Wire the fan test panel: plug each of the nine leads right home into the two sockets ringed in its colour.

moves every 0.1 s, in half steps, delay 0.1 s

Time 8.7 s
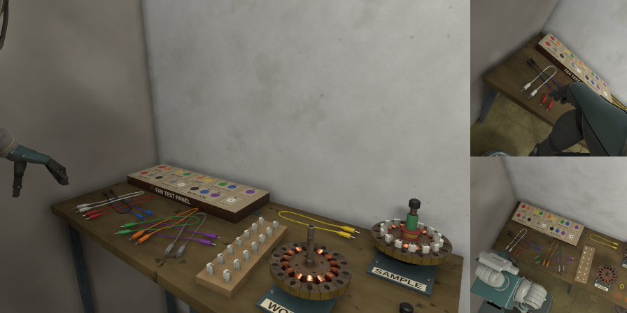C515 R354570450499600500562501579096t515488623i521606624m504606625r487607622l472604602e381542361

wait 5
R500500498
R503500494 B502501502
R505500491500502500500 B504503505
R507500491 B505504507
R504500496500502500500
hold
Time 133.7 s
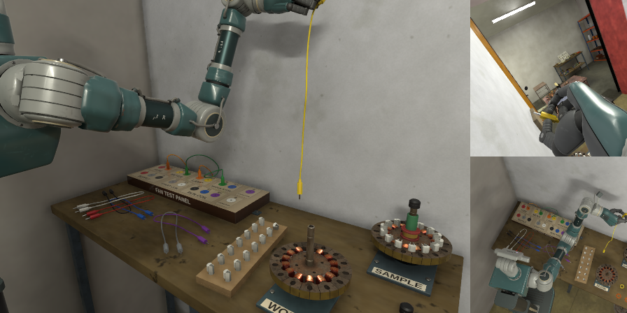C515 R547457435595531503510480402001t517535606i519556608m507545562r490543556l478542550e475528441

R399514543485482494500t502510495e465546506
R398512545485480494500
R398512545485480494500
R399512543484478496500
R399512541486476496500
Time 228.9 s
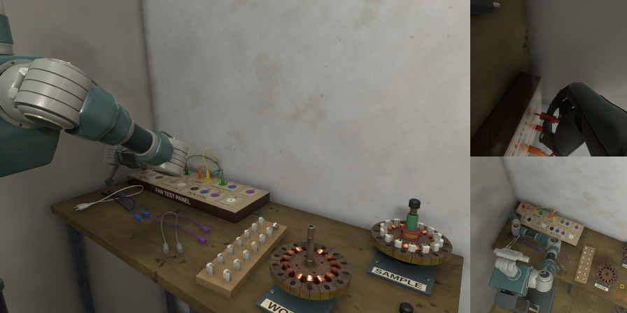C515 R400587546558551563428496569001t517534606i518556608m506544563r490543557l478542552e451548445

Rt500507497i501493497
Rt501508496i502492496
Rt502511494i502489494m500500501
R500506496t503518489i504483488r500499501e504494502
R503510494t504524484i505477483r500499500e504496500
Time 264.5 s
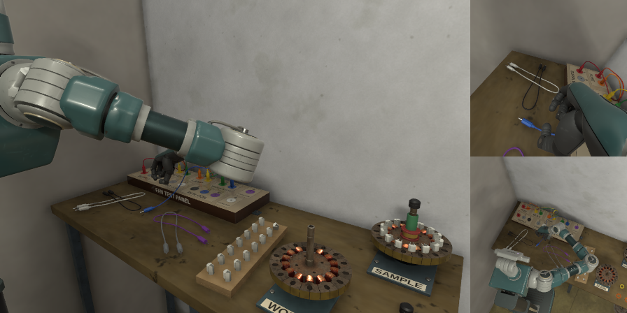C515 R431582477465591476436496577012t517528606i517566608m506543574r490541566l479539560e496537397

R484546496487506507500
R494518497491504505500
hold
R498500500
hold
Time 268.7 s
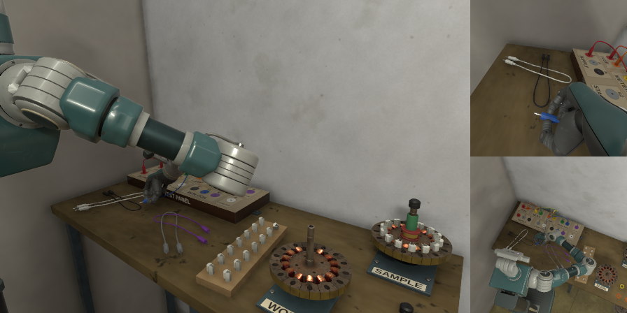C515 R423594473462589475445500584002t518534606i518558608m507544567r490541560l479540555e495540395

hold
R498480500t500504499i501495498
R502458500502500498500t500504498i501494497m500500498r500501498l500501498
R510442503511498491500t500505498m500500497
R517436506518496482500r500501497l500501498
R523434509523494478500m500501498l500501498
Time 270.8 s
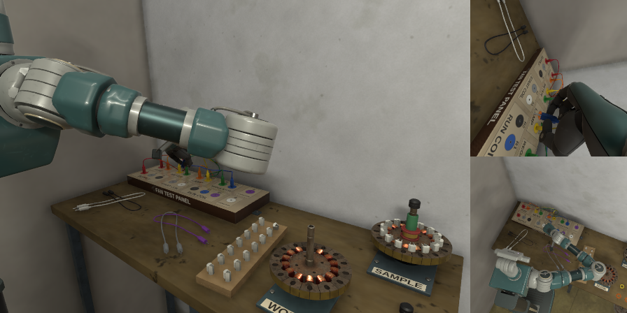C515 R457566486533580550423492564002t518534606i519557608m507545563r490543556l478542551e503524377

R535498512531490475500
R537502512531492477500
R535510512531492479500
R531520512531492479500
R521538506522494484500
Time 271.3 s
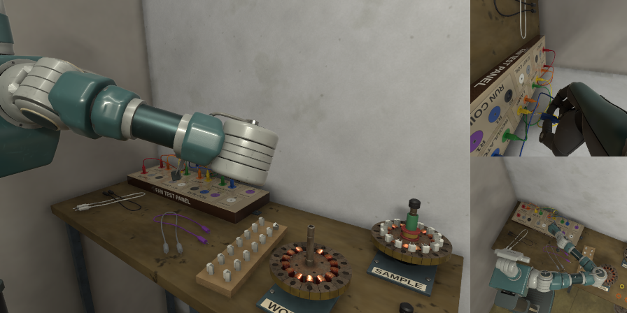C515 R468566490543555572417492555002t518534606i519557608m507545563r490543556l478542551e501528369

R510552503515496490500
R502552500509498493500
R496544498505500494500
R496524500
hold
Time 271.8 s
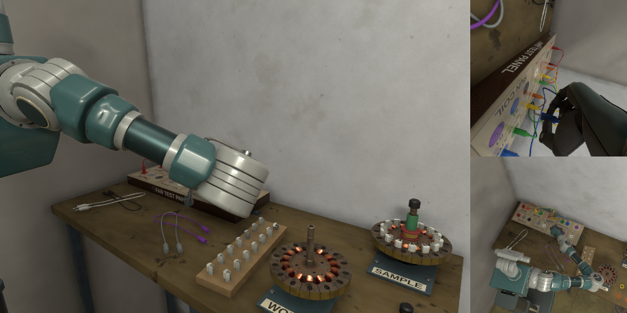C515 R470578491545544578415494553002t518534606i519557608m507545563r490543556l478542551e496539366

R498498500
hold
hold
hold
R498498500
R498498502
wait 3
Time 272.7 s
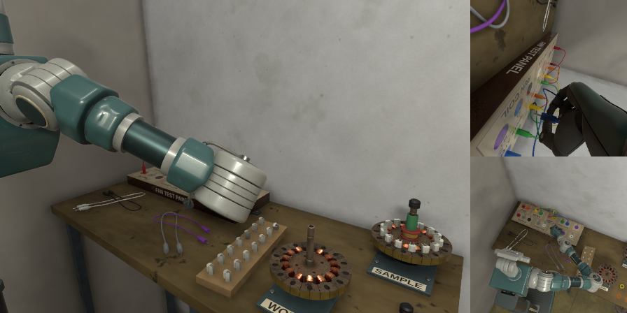C515 R471578491545543578415494553002t518534606i519557608m507545563r490543556l478542551e496539367

R496510500498500504500
R496520500495500506500
R496526500495500506500
R496526500497500506500
R496522498498500504500
R498514498
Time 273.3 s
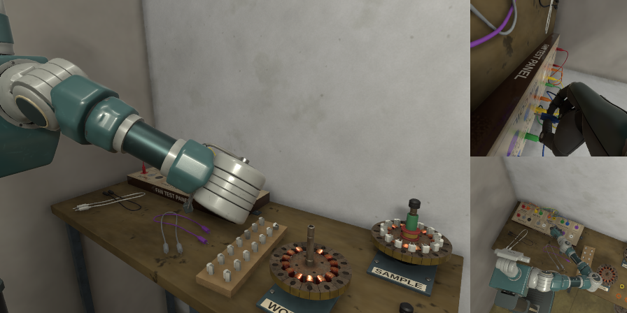C515 R470584491543548577416491553002t518534606i519557608m507545563r490543556l478542551e495540367

R496510500498500500500
R496508500498500502500
R496506500494500503500
R498506498491500505500
R498506498494500503500
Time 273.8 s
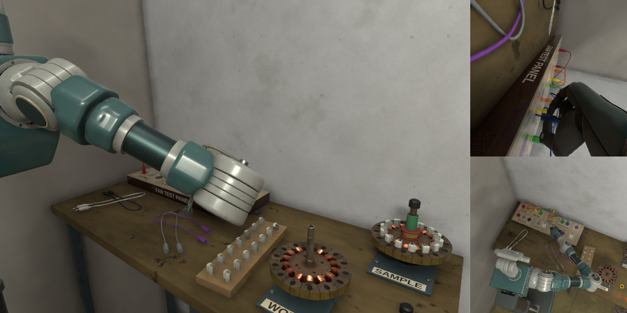C515 R470586491542551575416491553002t517534606i519557608m507545563r490543556l478542551e496539369

Rt502507497i501494497
Rt502508496i501493496
Rt502509496i501492496
Rt503512494i502489494
R498506496t504519489i504483489m500500501r500500501
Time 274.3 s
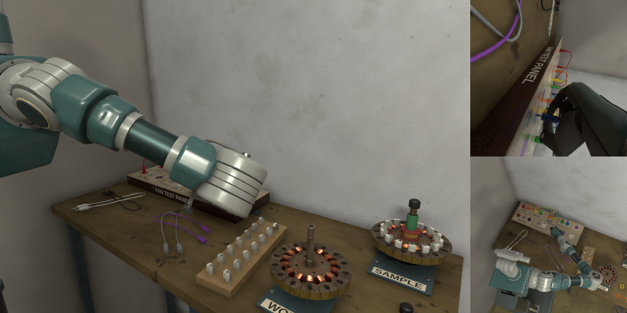C515 R470587491541553574416491553002t517534606i518557608m507545563r490543556l478542551e496538370

R499510494t505525483i505478484
R499516494r500501500
R498522496t504525483i506477482r500500499
R498520496m500500499
R500524496i506476482
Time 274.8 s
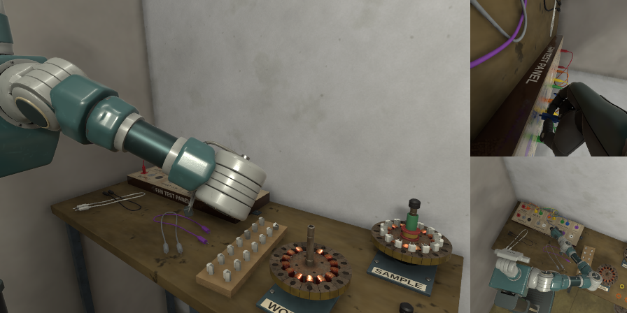C515 R470588491541553574416491553000t516536606i518557608m507545564r490543556l478542551e496539369

R503528494
R503530494
hold
hold
R500516496
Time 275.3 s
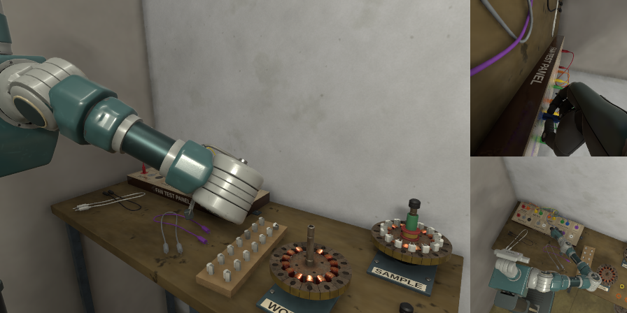C515 R470590491541552575416491553000t515536606i518557608m507545563r490543556l478542551e495541369

R498508496
R496502498
R496498498
R496498498
hold
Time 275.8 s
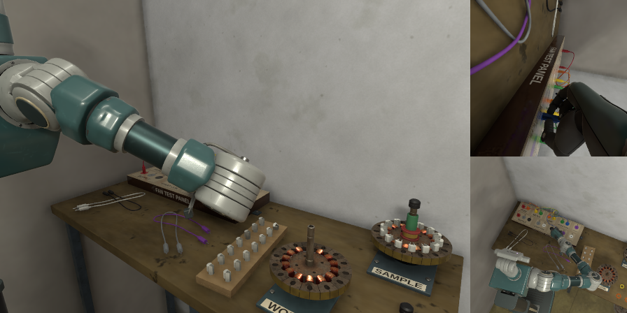C515 R470590491541553574416491553000t516536606i518557609m507545563r490543556l478542551e496540369

R496500498500500500500
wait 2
Rt504523485i505478483m500500501
Rt503512493i503489492m500499505r500498503l500500502
Rt502498499i500504498m499501507r500499505l501497505
Rt501492502i498509499m499499509r500498506l501496506
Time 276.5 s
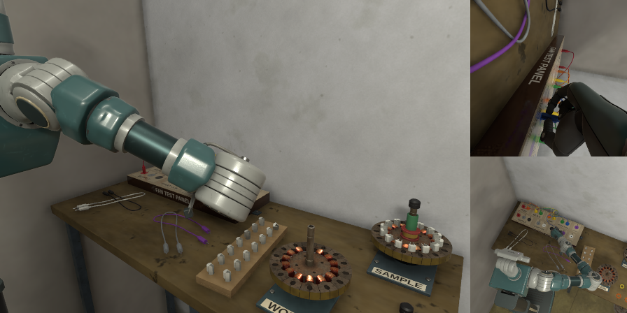C515 R470589491541553574416491553001t517535606i524558608m506544567r490541559l478541553e496540369

Rt501491502i494510499m500499507l501498506
Rt500492501r500500502
Rt500498499i498502500r500500502
Ri499499500m500500501r500500502
Rm500500501r500500502
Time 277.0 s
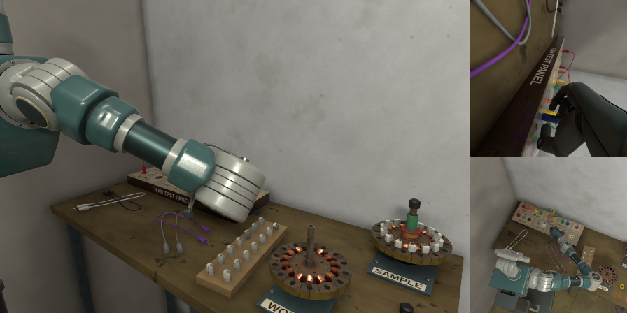C515 R470590490541553574416491553013t518527607i517567608m506543573r490540564l479539559e496540369

R498498500r500500502
R494496495m500500502
R491494489
R486486480m499500500
R481474472498500502500m500500499
R481454474494498503500
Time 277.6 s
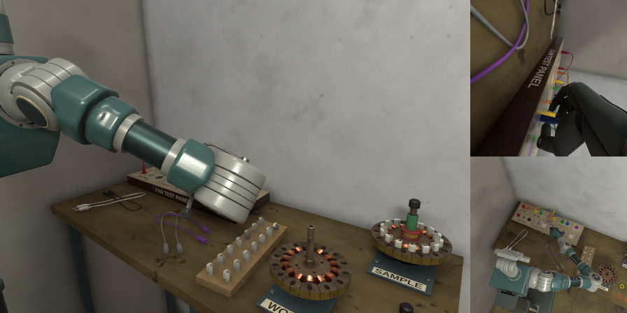C515 R468588488541554574416491553012t518528607i517566608m506543575r490540566l479539559e496538366

R488430485489498507500
R493424491487500509500
R495436493487500507500
R495458493490496503500
R497480494492494501500
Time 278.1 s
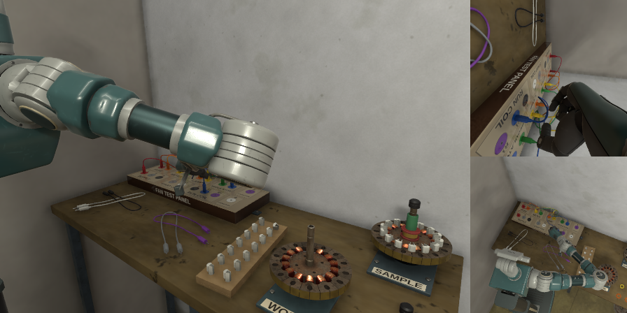C515 R466572484537563569416492553012t518528607i517566608m506543574r490540566l479539559e502521367

R499494490488490501500
R502500486480484500500
R502498482474482499500
R502500478470480499500
R500500478468478498500
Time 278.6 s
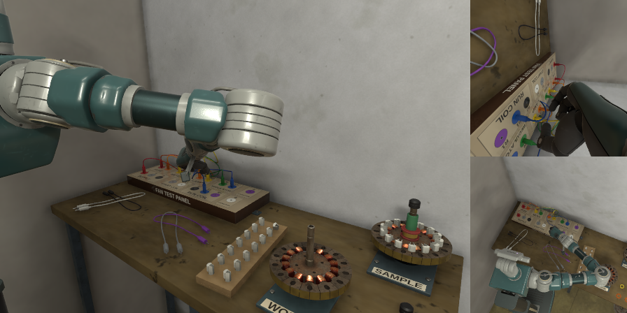C515 R466571481530572563411498545012t518528607i517566608m506543574r490540566l479539559e505512370

R498498478468476498500
R499498476468476496500
R499498476468478496500e503484525
R499498476468478496500
R501498474468478496500
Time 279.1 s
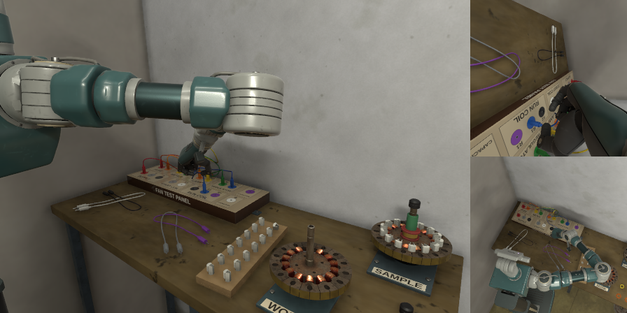C515 R467571473520588543403512522012t518528607i517566608m506543574r490540566l479539559e506505377

R501500472468478496500
R503500472468480496500
R503500474468480496500
R503500474468478496500
R503498472468478494500
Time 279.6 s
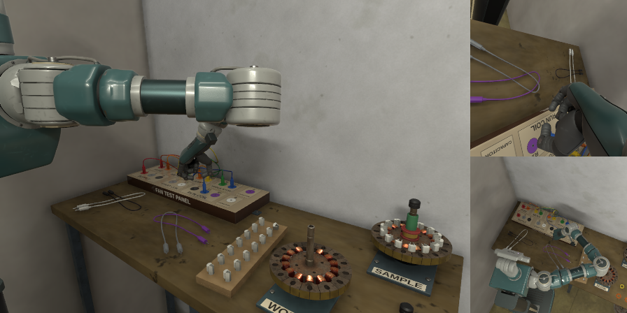C515 R468572465516597520401517497012t518528607i517566608m506543574r490540566l479539559e506504385

R503498472468478494500
R501500472468478496500
R501500472470478497500
R503500472470480495500
R503500472468480494500e491496543
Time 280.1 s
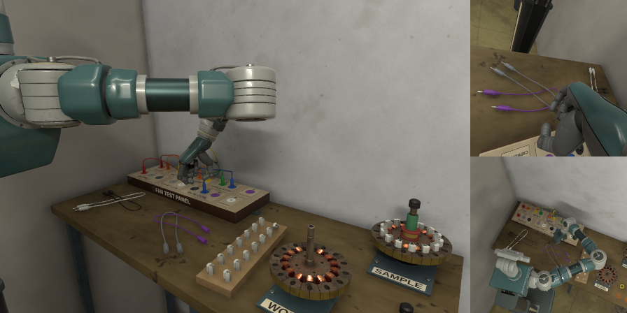C515 R469572458517599498405516474012t518528607i517566608m506543574r490540566l479539559e505503394

R501502472468478494500e491492543
R501504472468478496500e489500545
R501522472470478497500
R501552474472480497500
R501578476474482495500
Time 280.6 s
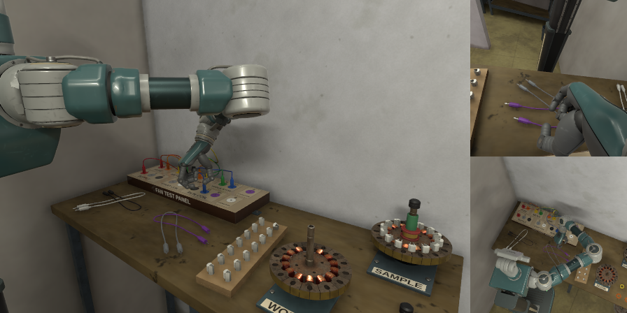C515 R470575449524593473414508450012t518528607i517566608m506543574r490540566l479539559e502505407

R500586482478486496500
R499574490484488498500e480538538
R499552494488490499500e482524532
R496528498492494497500
hold
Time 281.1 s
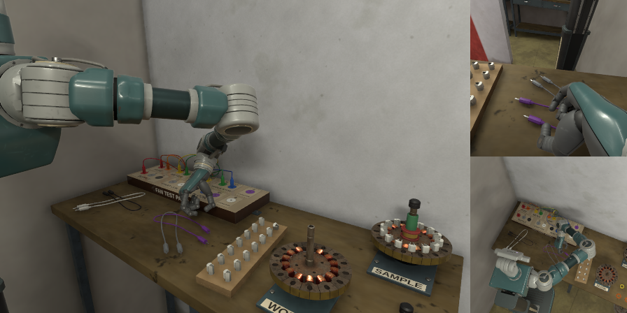C515 R471594445530587460420500440012t518528607i517566608m506543574r490540566l479539559e497514416

hold
R498498498
hold
hold
R505508489
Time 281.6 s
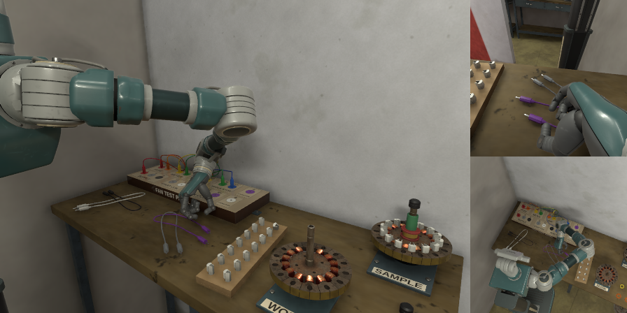C515 R471594445530586460420500440012t518528607i517566608m506543574r490540566l479539559e497514416

R513520475500502500500
R516528470500504500500
R513530473
R506526485
R499520494
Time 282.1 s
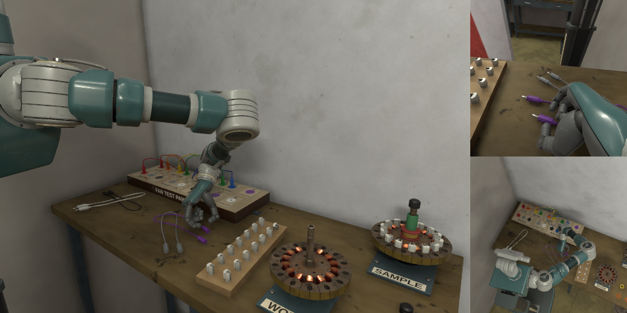C515 R474600440530586459419500441012t518528607i517566608m506543574r490540566l479539559e498517412

R496514500
R498510500
R498506500
hold
hold
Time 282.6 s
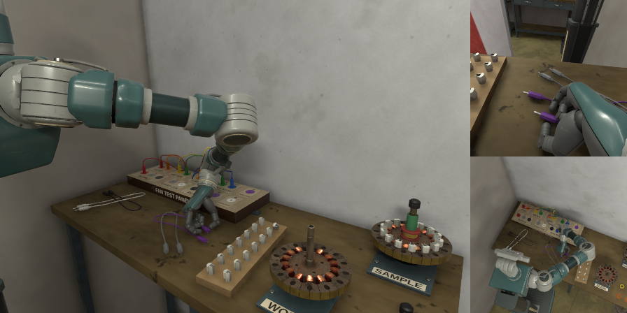C515 R474603439530586460419500441012t518528606i518566607m506543574r490540566l479539559e498519413

Ri500500501
Rt499505500i500496500
R498502500
R496502500i500496500
R496502500i500496500
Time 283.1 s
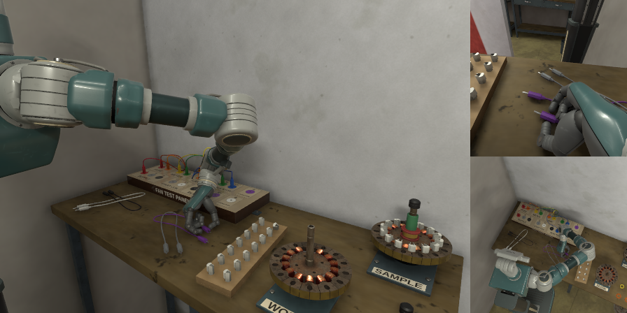C515 R475603439530587460419500441007t518531606i518563607m506543574r490540566l479539559e498519413

Ri500496501
Rt499502501i500496501
Rt499503500i500496500
Ri501495500
Rt499500499i500499499
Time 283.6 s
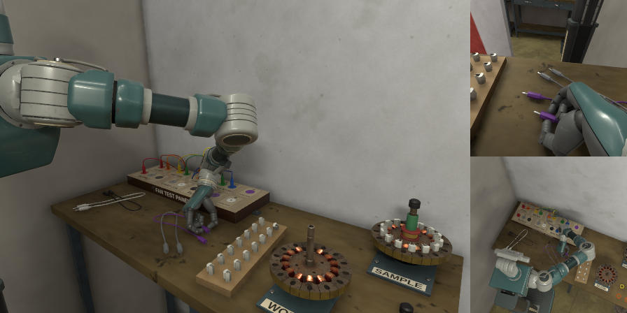C515 R474603440530586460419500441002t518533607i518559608m507543574r490540566l479539559e498519413

Rt500502498i501497498m500500498r500500498l500500499
Rt500504498i501496498m500500497r500500497l501500497
R498498500m500500497
R498490500m500500497r500500497
R498484498t500503499i500497499m500500497r500500497l500500498
